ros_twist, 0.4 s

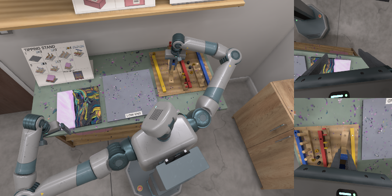R 502 -323 174, 0 0 -100, 44 90 0, 18. L 343 524 164, 0 0 -100, 0 100 0, 128. Base. Camera -135 187 1228, 41 -21 -89, -42 -91 1

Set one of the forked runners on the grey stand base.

right_twist: {linear: {x: 0.000, y: 0.000, z: 0.004}, angular: {x: 0.00, y: 0.00, z: 0.00}}
right_gripper: {position: 0.000}
left_twist: {linear: {x: 0.000, y: 0.000, z: 0.000}, angular: {x: 0.00, y: 0.00, z: 0.00}}
left_gripper: {position: 0.128}
cmd_vel: {linear: {x: 0.000, y: 0.000}, angular: {z: 0.000}}
